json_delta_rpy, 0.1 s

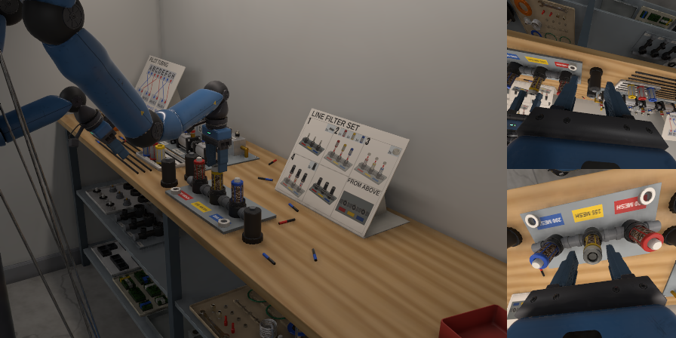R 578 4 138, 0 0 -100, 0 100 0, 54. L 354 218 166, 57 0 -82, 0 100 0, 50. Base. Camera -235 -1323 711, 54 76 -35, 81 -58 0

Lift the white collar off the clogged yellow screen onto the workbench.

{"right": {"grip": 0.24}}
